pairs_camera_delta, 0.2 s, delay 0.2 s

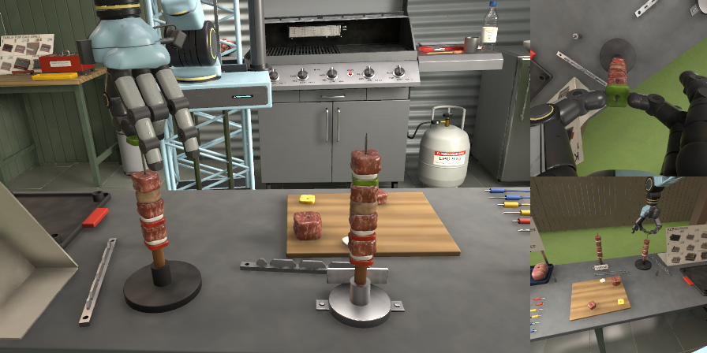R -192 -59 684, 5 92 39, 67 25 -70, 27, tips 0 -28 158, 30 94 176, 0 22 160, -30 96 176. Base. Camera 1278, -5 -92 -38

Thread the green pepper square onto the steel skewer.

position x=+1 y=+44 z=+18 rotation rx=-0.1 ry=+0.0 rz=+0.0 grip=-15 thumb thumb_x=+0 thumb_y=+4 thumb_z=-2 index index_x=+0 index_y=+0 index_z=+0 middle middle_x=+0 middle_y=-7 middle_z=-3 ring ring_x=+0 ring_y=+0 ring_z=+0 | base forward=+0 left=+0 turn_left=+0.0
